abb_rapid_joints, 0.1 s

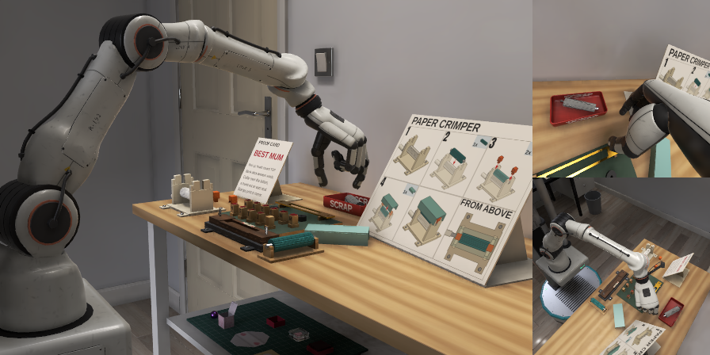R joints -13 30 75 -45 59 55, 797 114 102, 8 16 -98, 76 -65 -4, 37, tips 22 26 177, 21 107 178, 9 62 106, -14 57 94, -30 56 85. Torso joints 345. Camera -122 -1044 365, 51 84 -17, 85 -52 -1
MoveAbsJ [-13.4,29.5,74.6,-44.9,59.2,55.0], vmax, fine, tool0;
g_MoveTo 36.8;
Set_thumb [21.5,26.3,176.7];
Set_index [21.4,107.1,178.3];
Set_middle [8.9,61.7,105.6];
Set_ring [-14.0,57.0,93.7];
Set_little [-30.2,55.5,84.9];
Set_torso [345.1];

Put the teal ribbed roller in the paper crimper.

MoveAbsJ [-13.0,24.7,80.6,-49.0,65.6,60.0], vmax, fine, tool0;
g_MoveTo 36.5;
Set_thumb [21.6,26.0,176.7];
Set_index [21.3,107.2,178.2];
Set_middle [8.4,62.1,105.0];
Set_ring [-14.1,56.9,93.7];
Set_little [-29.8,55.6,84.9];
